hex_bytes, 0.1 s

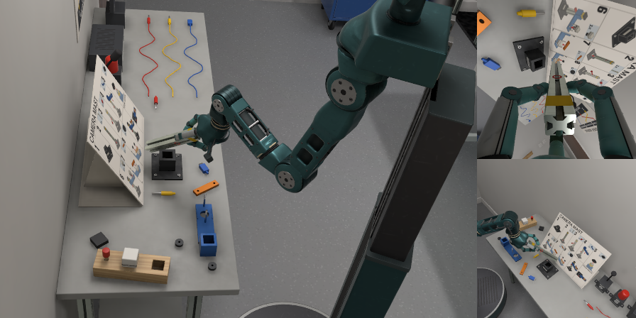R -23 1157 1333, -64 66 40, -62 -74 24, 25, tips 0 -21 151, 22 13 151, -14 8 150. Base. Camera 1360, 8 68 73, 99 -12 0

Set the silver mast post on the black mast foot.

74184B83D85387668BEDC800800800800800800800800800800800800
